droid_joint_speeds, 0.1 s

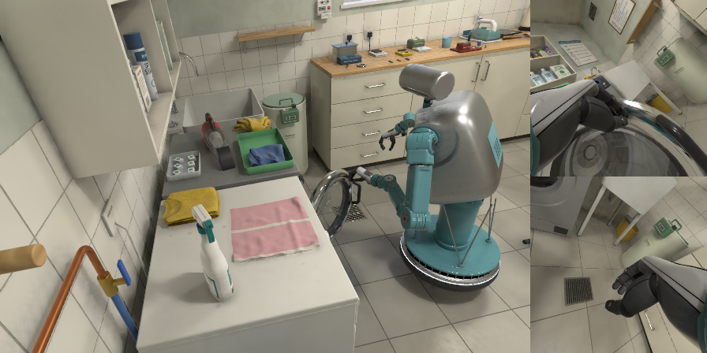R joints 4 32 8 144 23 -83 21, 457 -302 570, -2 0 -100, 100 0 -2, 24, tips 15 27 125, 21 66 125, 4 66 125. L joints 12 31 -46 127 -67 -46 77, 509 110 570, 70 -10 -70, -69 10 -71, 0, tips 15 -42 124, 22 -52 125, 4 -49 125. Torso joints 17. Base. Camera -31 1510 1555, 53 -66 -53, -81 -58 -10

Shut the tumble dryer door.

[0.00, 0.00, 0.00, 0.00, 0.00, 0.00, 0.00, 0.75, 0.000, 0.000, 0.000, 0.000, 0.000, 0.000, 0.000, 0.000, 0.000, 0.27, -0.13, 0.05, -0.17, 0.29, 0.06, -0.18, 1.00, 0.000, 0.000, 0.000, 0.000, 0.000, 0.000, 0.000, 0.000, 0.000, 0.000, 0.000, 0.000, 0.00]
